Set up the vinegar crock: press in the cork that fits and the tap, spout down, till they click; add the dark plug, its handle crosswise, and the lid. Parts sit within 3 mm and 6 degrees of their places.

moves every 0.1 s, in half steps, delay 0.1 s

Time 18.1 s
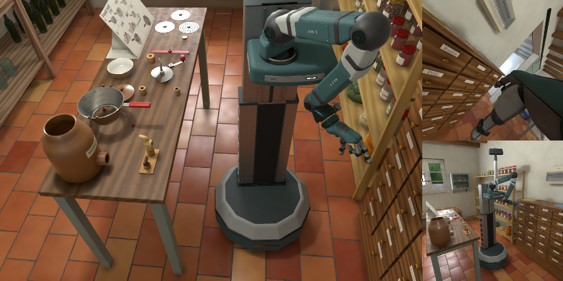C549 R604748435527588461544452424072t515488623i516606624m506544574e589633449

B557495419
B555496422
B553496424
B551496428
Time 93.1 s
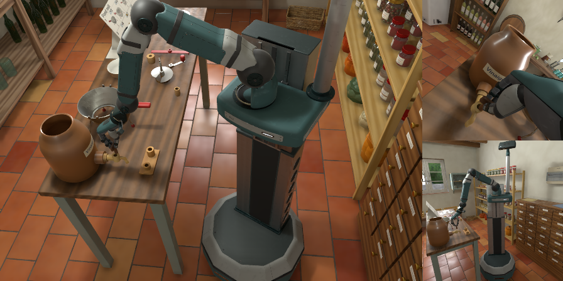C549 R386759478502600491403504523006t515535624i521555625m504556625e448625476

hold
hold
R500502500499502502500
R500506500499504502500
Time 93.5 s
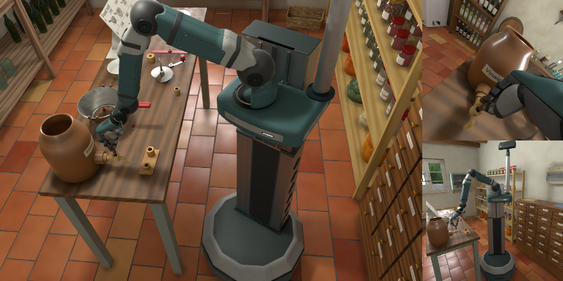C549 R386759478501600491403503523006t515535624i521555625m504556625e448625476

R500510500499504502500
R500510500499502502500
R500510500
R501512498
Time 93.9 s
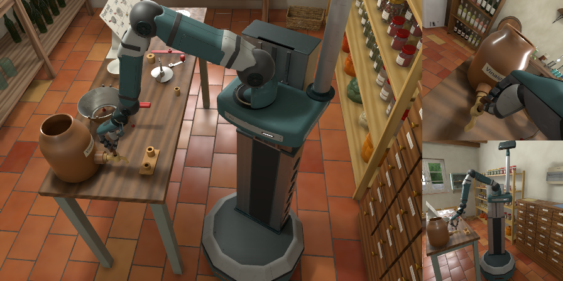C549 R386761478499599490403502525006t515535624i521555625m504556625e447627476

R501514498t500510497m500497499
R500514500
R500512500
R500512500503496499500
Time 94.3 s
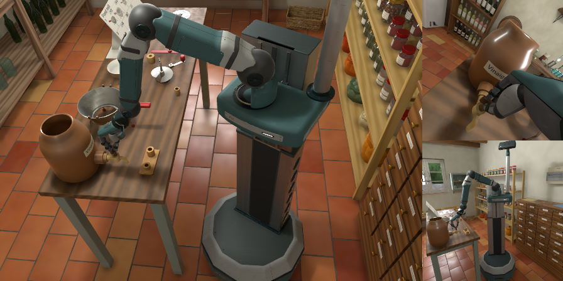C549 R386764478499599490403502525006t515535624i521555625m504557625e446629476

R499510497505492499500
R499510497507490500500
R499512497509486501500
R499512497510484499500
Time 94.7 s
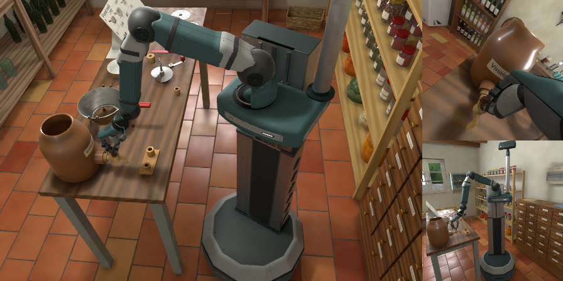C549 R386767478500600494402501519006t515535624i521555625m504557625e445632476

R499512497510484499500
R501510498510486499500
R501508498507490500500
R501506498504494500500
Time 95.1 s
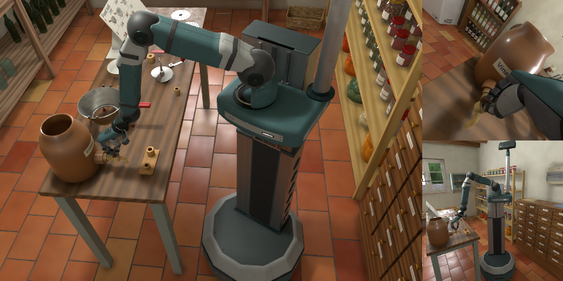C549 R386769477501600500400501509006t515535624i521555625m504557625e444633476

R500504500503496499500
hold
hold
hold
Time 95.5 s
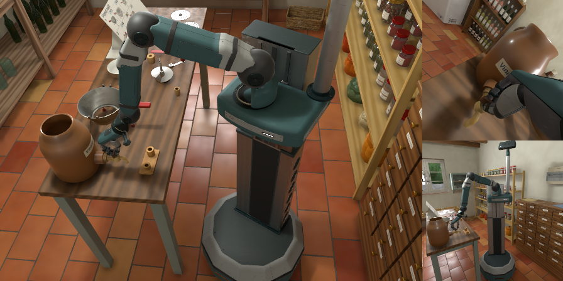C549 R386769477501600503400501506006t515535624i521555625m504557625e444634475

R502502501497504501500
R502502501496508500500
R501502503494508499500
R501502503496508500500
R501502503497506501500
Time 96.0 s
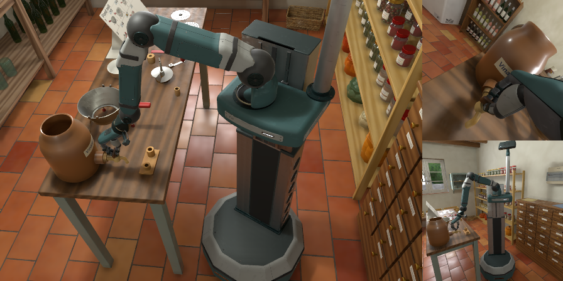C549 R386769477501600500401501510006t515535624i521555625m504557625e444634476

hold
R500502500
hold
Rt501507498i500494498m501497499
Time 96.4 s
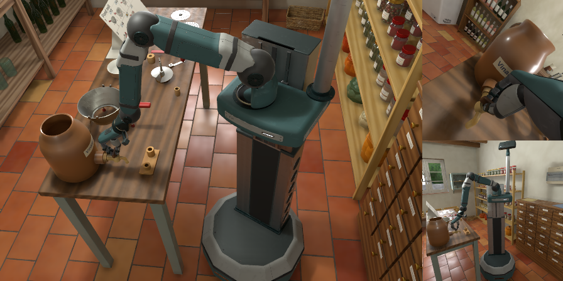C549 R386769477501600499401501512006t515535624i521555625m504557625e444634476

Rt500502499i500498499m500499499
Rt500499500i500501500m500501500
Rt500497500i500504500m499504500
Rt500496500i500505500m500506500
